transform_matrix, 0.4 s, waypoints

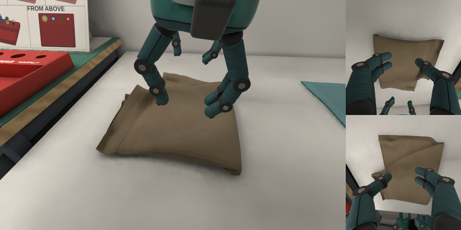R 561 0 919, -1 15 -99, -6 -99 -15, 49, tips 0 -34 146, 12 33 147, -12 33 147. L 369 7 920, 8 6 -99, 4 100 7, 50, tips 0 34 145, 12 -33 146, -12 -32 146. Base. Head 6 40. Camera 192 9 1039, 76 8 -64, 10 -99 0
right matrix: 0.998 -0.061 -0.013 0.561 -0.059 -0.987 0.153 0.000 -0.023 -0.152 -0.988 0.919; gripper: 0.049; thumb: 0.000 -0.034 0.146; index: 0.012 0.033 0.147; middle: -0.012 0.033 0.147
left matrix: -0.996 0.035 0.082 0.369 0.041 0.997 0.064 0.007 -0.079 0.067 -0.995 0.920; gripper: 0.050; thumb: 0.000 0.034 0.145; index: 0.012 -0.033 0.146; middle: -0.012 -0.032 0.146
base: 0.000 0.000 0.000
head: 0.101 0.701

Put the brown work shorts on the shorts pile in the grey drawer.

right matrix: 0.998 -0.067 -0.010 0.581 -0.067 -0.997 0.042 -0.069 -0.012 -0.041 -0.999 0.905; gripper: 0.050
left matrix: -0.998 0.060 0.018 0.369 0.060 0.998 -0.003 -0.059 -0.018 -0.002 -1.000 0.908; middle: -0.012 -0.033 0.146
